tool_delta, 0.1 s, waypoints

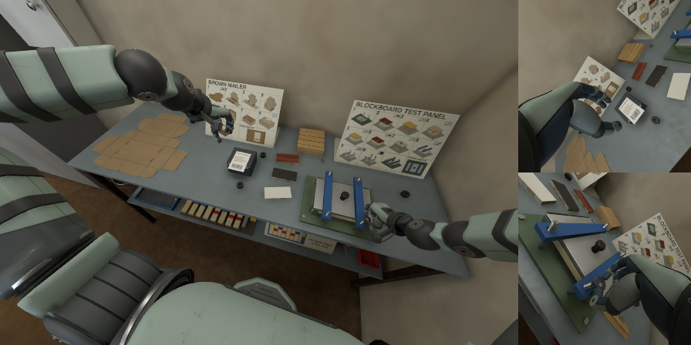R 380 582 236, 1 100 5, 2 -5 100, 10, tips 14 23 91, 15 53 93, 6 37 54, -8 35 49. L -107 347 407, 0 100 0, -45 1 -89, 36, tips 12 -15 104, 20 -63 105, 6 -63 105, -8 -34 55. Base. Head 17 53. Camera 695, 0 80 60, 100 0 0

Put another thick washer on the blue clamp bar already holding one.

R504499499500500500490t500503499i501494497m500500500r500500500 L501500500500500500499t500500500i499500500m500500500r500500500 B500500500 E497499
